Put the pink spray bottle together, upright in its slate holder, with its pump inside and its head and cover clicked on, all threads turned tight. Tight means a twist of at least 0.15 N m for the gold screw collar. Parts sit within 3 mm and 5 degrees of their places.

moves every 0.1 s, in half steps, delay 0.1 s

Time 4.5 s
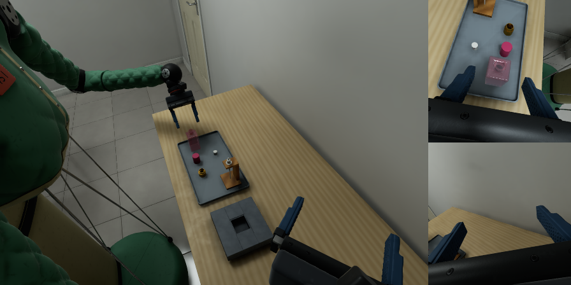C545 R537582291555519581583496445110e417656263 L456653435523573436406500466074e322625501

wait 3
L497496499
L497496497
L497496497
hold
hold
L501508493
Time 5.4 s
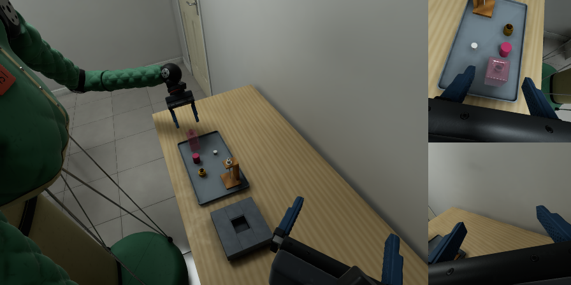C545 R537581291555519581583496445110e416656263 L456653435523573436406500466074e322625501

L505522487
L508538479
L510548474
L508552470
L509550472e513532466
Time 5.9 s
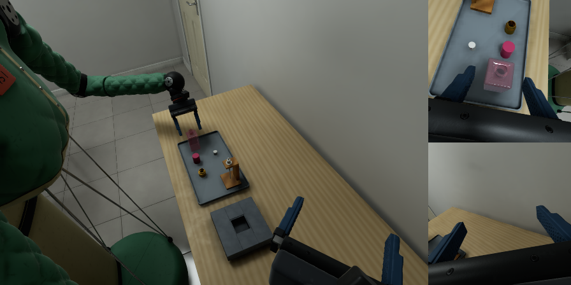C545 R537581291555519581583496445110e417656263 L458662430523573436406500466074e323629497

L506534480
L503520488
L500508496
hold
hold
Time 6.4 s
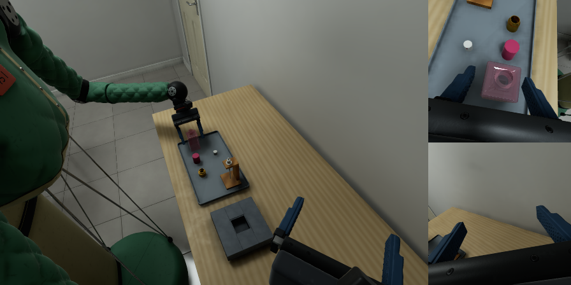C545 R537581291555519581583496445110e417656263 L460669426523573436406500466074e325633492

hold
L497498499499500498460
L499498498499500498460
L500498500500500500460
L500496500500500500460
L497496499500500500490
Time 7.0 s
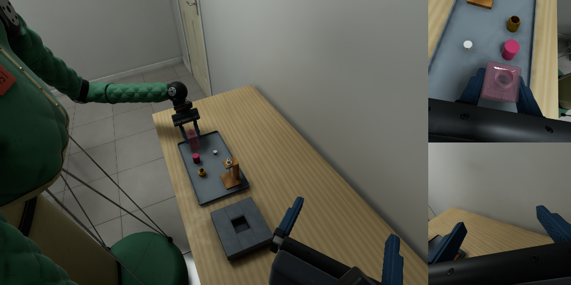C545 R537581291555519581583496445110e417656263 L460669427524573436406500466044e324634491

L497496499500500500490
L498490501500500500490
L498478501
L499456492
L500430480
L502418460
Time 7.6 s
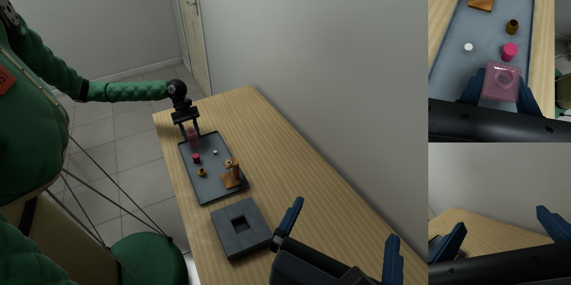C545 R537581291555519581583496445110e417656263 L460665426524573436406500466044e325633492

L504424437
L507442413
L509462399
L511478392
L511490392
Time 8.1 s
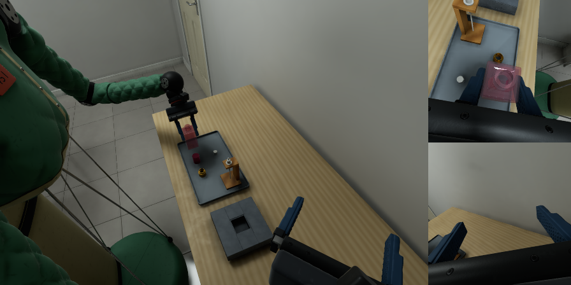C545 R537582291555519581583496445110e417656263 L462649408523573436406500466044e334638488

L514494390
L519496395
L527496398
L534496401
L542496402
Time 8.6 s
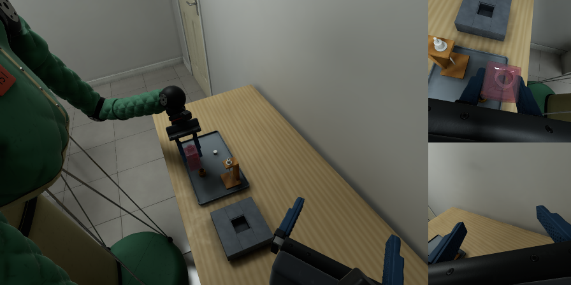C545 R537582290555519581583496445110e417656263 L467648380523573436406500466044e348649470

L550496405
L556496409
L561496416
L565496420
L568498423e584502434
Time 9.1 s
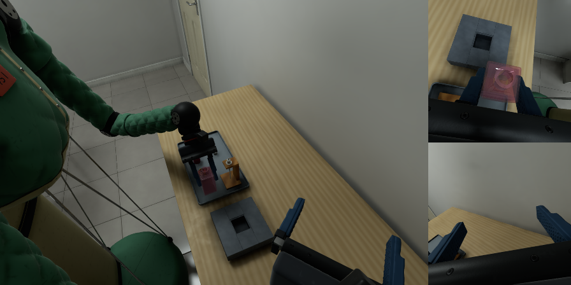C545 R538582290555519581583496445110e417656263 L481648355523573436406500466044e368656450

L569504425e581498437
L569514425e574496436
L559524436e558496443
L540532453e536498458
L523532474e517500475
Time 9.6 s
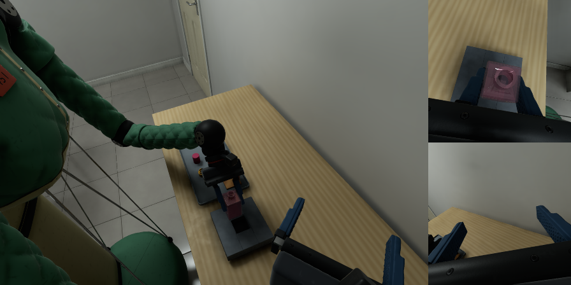C545 R538582290555519581583496445110e416656263 L499652335523573436406500466044e386656434

L508528490e508500488
L500516500
hold
hold
hold
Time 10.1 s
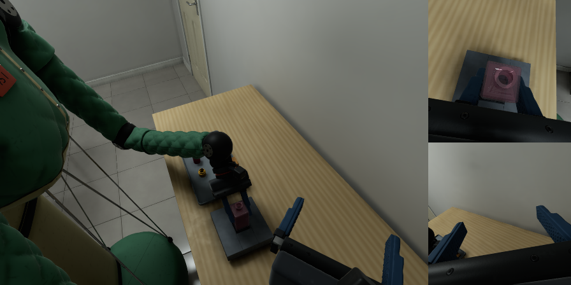C545 R537582290555519581583496445110e416656263 L502658332523573436406500466044e387656431

hold
hold
hold
L497496503
hold
hold
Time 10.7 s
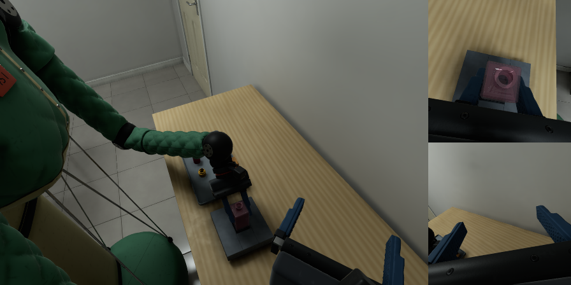C545 R537582290555519581583496445110e416656263 L502658332523573436406500466044e387656431

hold
L498502501
L497508499
L497518499
L498522501
L497526503500498500500
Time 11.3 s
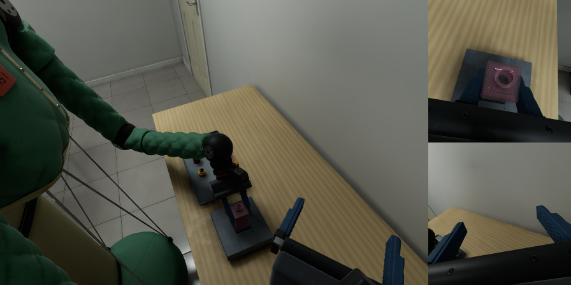C545 R537582290555519581583496445110e416656263 L502660331523573436406500466044e386656430

L496522502
L496516502
L498512501
L498508501
L496506502
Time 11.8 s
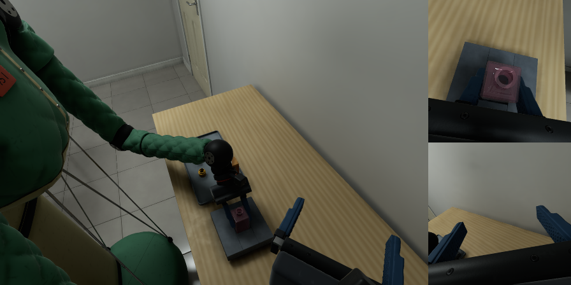C545 R537582290555519581583496445110e416656263 L502666332524573436406500465044e384657430

hold
hold
hold
L498496501500500500500
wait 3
L496498502500500500516
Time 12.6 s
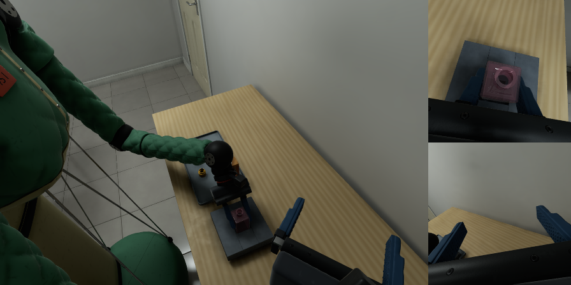C545 R537582290555519581583496445110e416656263 L502667332524573436406500465044e384657430

hold
hold
L498496501
L497492503
L496482506
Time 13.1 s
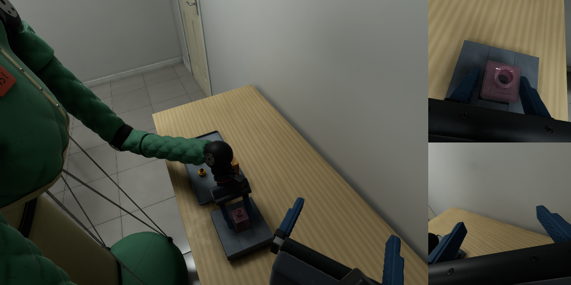C545 R537582290555519581583496445110e416656263 L502667332524573436406500465060e384657430

L493464514
L490440526500498500500
L487422543500492500500
L484418562499480498500e487498525
L481426579497472499500e469502529
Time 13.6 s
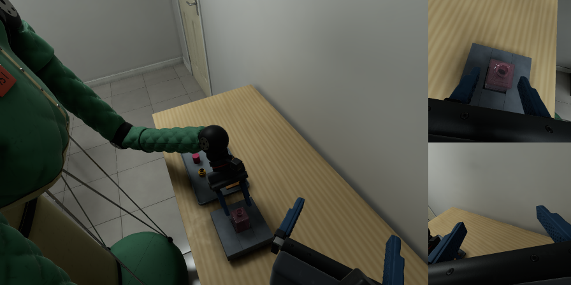C545 R537582290555519581583496445110e416656263 L501654339527573437408500461060e384657432

L479438590497468499500
L481450599497468499500e437516487
L482464600497468497500e426522452
L481474605499466498500e422524434
L480480606499468498500e427520421
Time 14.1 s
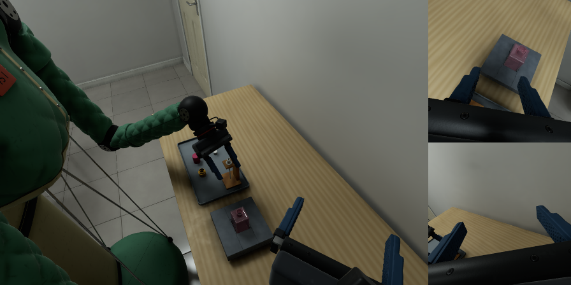C545 R537582290555519581583496445110e416656263 L496641363545571445423500437060e369660433

L483486598499474498500e444512440
L487496583499482498500e463504481
L492506561500490500500
L499514536
L500514515
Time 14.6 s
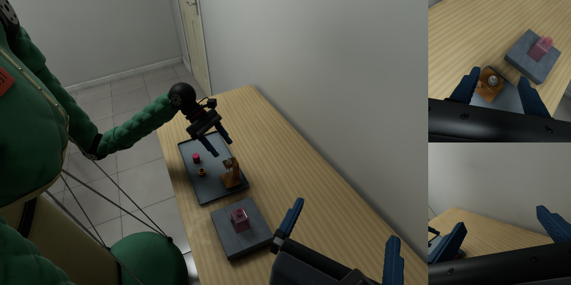C545 R537582290555519581583496445110e417656263 L493640384554570453435500424060e355662424

hold
hold
hold
hold
L501510497
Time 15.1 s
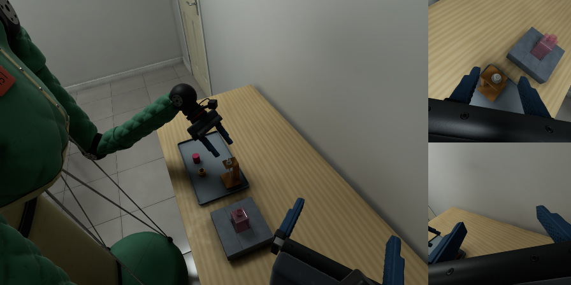C545 R537582290555519581583496445110e416656263 L493641385554570454435500424060e354662425

L506526493
L512540488
L513546485
L510538489e500500496
L506524493e502500499
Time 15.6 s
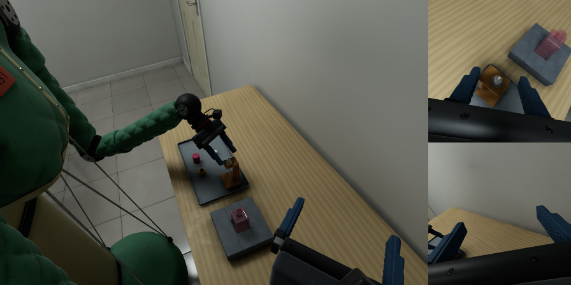C545 R537582290555519581583496445110e416656263 L496650382554570453435500424060e352663422

L502510499e504500500
Le505502498
hold
hold
L497496499500500500460
L497498499500500500460
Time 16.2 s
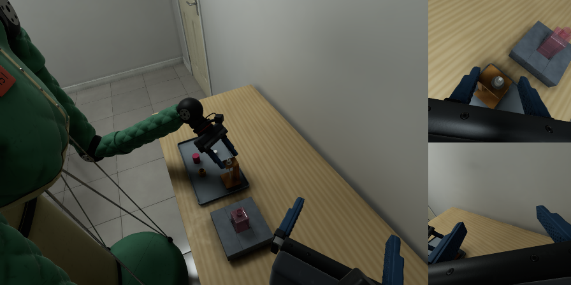C545 R537582290555519581583496445110e417656263 L497653381554570454435500424060e352663422

L498498501500500500460
L498498501500500500460
L498496501499500498478
hold
hold
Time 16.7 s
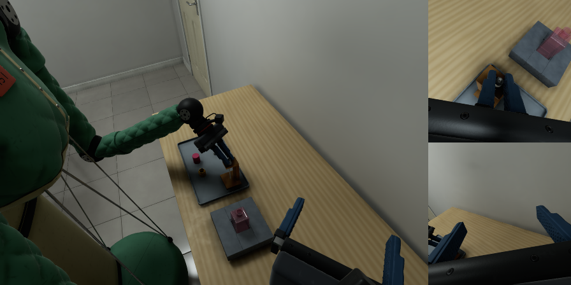C545 R537582290555519581583496445110e417656263 L497653381554570453435500424012e352663422

hold
L496496502
L496482502
L496464502
L498434501e539498504
L498410501e553496505
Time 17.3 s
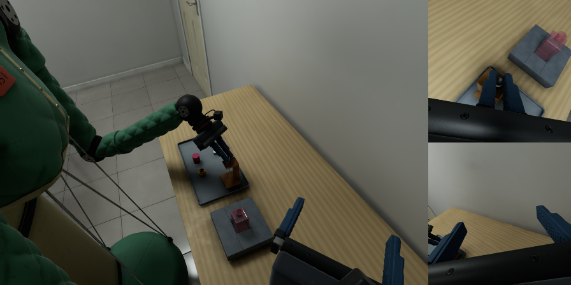C545 R537582290555519581583496445110e417656263 L497648381554570453435500424011e353663422

L498400501e562496492
L497406499e559498447
L500426485e552498435
L501440464
L505462432503502501500
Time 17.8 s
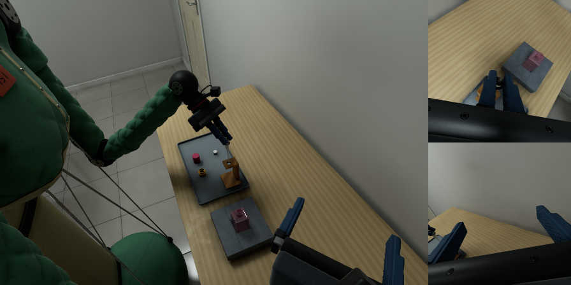C545 R537582290555519581583496445110e417656263 L497626379554570453435500424011e365662414

L508474406500504500500
L511484392500506500500e536492444
L511492388500506500500e531490447
L511494388500506500500e534490467
L510498395e540492495
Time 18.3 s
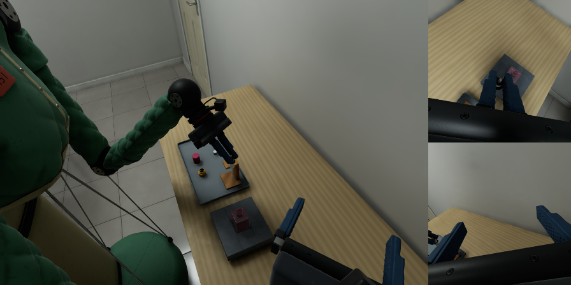C545 R537582290555519581583496445110e416656263 L500622353552571452432500427011e374660401

L506504412499504498500e538494516
L506512430e529496511
L502514455e513498501
R496496502 L499514478
L497508493
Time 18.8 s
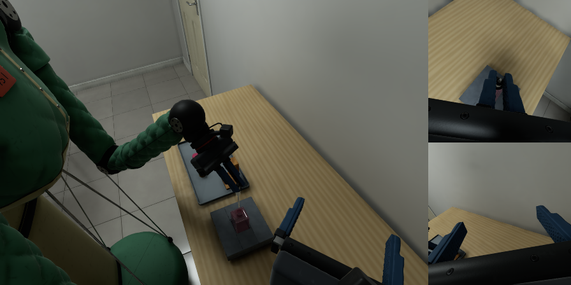C545 R538582290555519581583496445110e417656263 L502624334551570451430501428011e380659401

hold
hold
hold
hold
L498508501
L500520500
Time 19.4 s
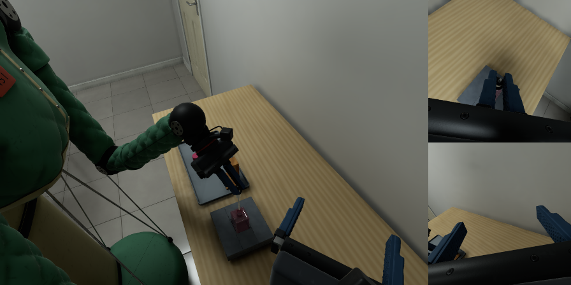C545 R537582290555519581583496445110e417656263 L502625333551570451430501428011e379659401

L498536501e477502484
L496548502e470504483
L496556500e469506490
L496556502500500500500e468504483
L499550503e474502481
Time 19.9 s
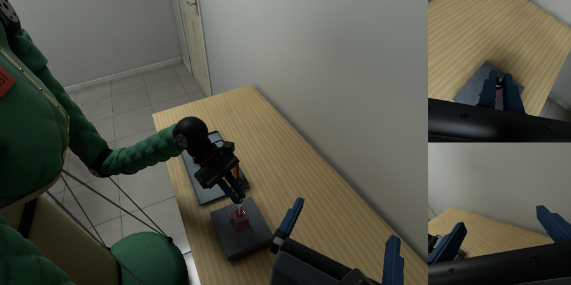C545 R537582290555519581583496445110e417656263 L503638333551570451430501429011e372661399

L498544501
L498536501e486502489
L496524502e486500478
L496518502e492498482
L496518502
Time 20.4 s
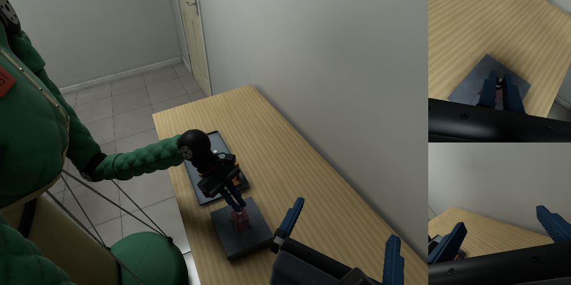C545 R537582290555519581583496445110e417656263 L503648333551570450430500429011e365661395

L498516501
L498512501
hold
L496500502
hold
hold
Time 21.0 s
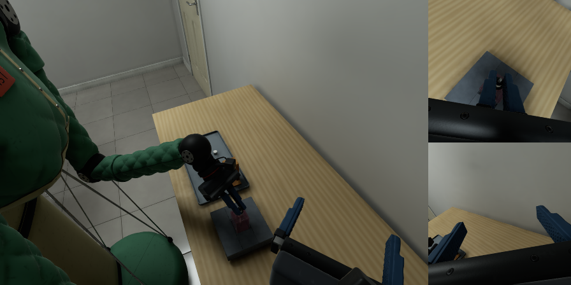C545 R537582290555519581583496445110e417656263 L503651333551570450430500429011e363661394

L498498501
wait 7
L498496501500500500540
L498496501500500500540
L498498501500500500536
L496498502
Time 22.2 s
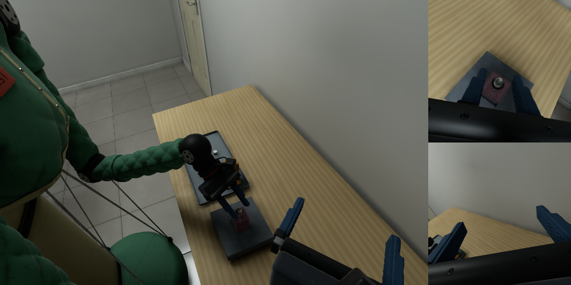C545 R537582290555519581583496445110e417656263 L503651333551570450430500429050e364661394

L496494502
L494482505
L488470512
L479460527
L470460544503502503500e507502525
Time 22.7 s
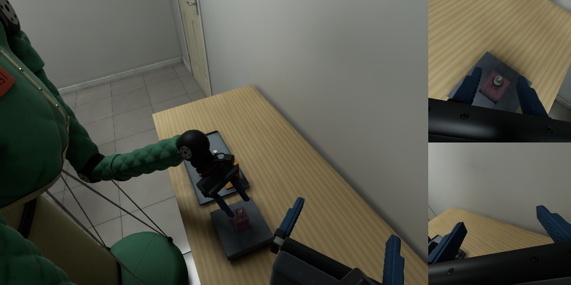C545 R537582290555519581583496445110e417656263 L501647335551570450430500429055e363661394

L454470569512510512500e508502518
L443484592522516521500e513500518
L436496601527520525500e523500542
L437502603531522525500e539500596
L438508607534524526500e543496621
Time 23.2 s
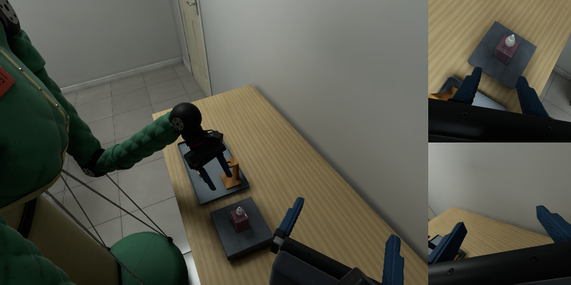C545 R537582290555519581583496445110e417656263 L489643355535584458422500437055e364662401

L438510607536524526500e536490613
L446516590531520521500e522490587
L455520575528516518500e515488581
L463524563524514515500e523478615
L463542563526516514500e529464652
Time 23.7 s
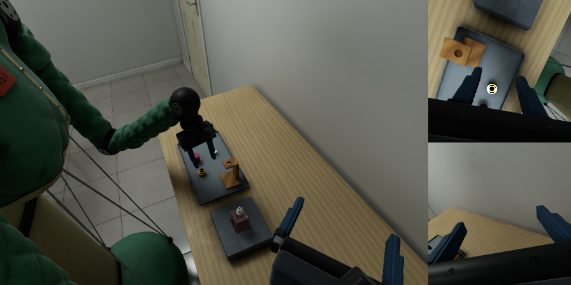C545 R537581290555519581583496445110e417656263 L476647379512597479412501452055e369660428

L463566569532520517500e526454655
L469578558528516514500e511462613
L481574537518510510500e496478559
L489556514e491494519
L493536503503502501500e494498505
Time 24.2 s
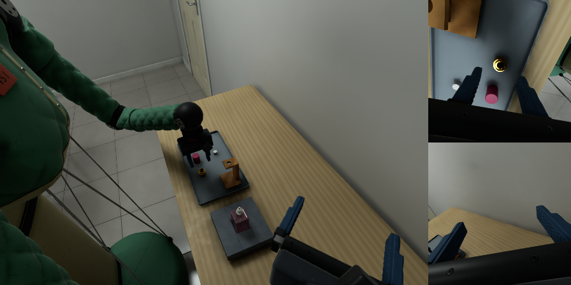C545 R538582291555519581583496445110e416656263 L469665392500600500407500463055e372652459

L496518502
hold
hold
L498498501
hold
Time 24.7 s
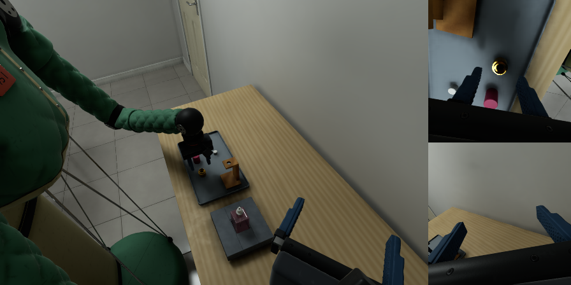C545 R537582290555519581583496445110e416656263 L469668392500600500407500464055e370652460

hold
L498510501
L498526501
L496544502
L496552500
L496544500
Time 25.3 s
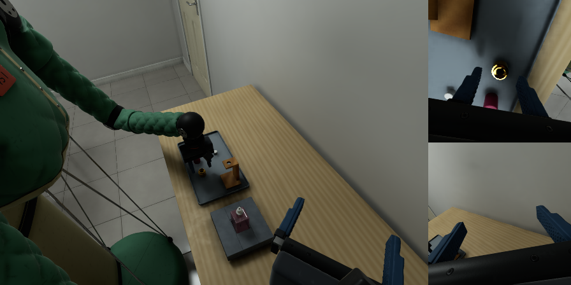C545 R537582290555519581583496445110e416656263 L469674392500600500407500464055e368652460

L497526499
L498510501e506498504
L498502501
hold
hold
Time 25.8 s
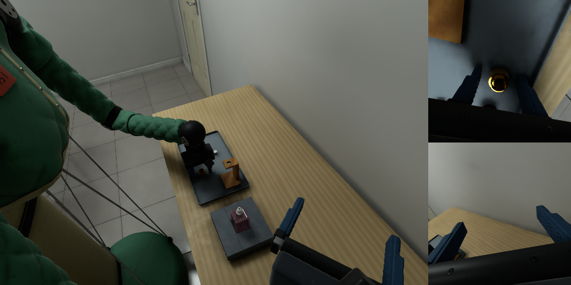C545 R537582290555519581583496445110e417656263 L468681391500600500407500464055e366653460

L498498501500500500460
L498498501500500500460
L498498501500500500460
L498496501500500500460
L498496501500500500472
hold
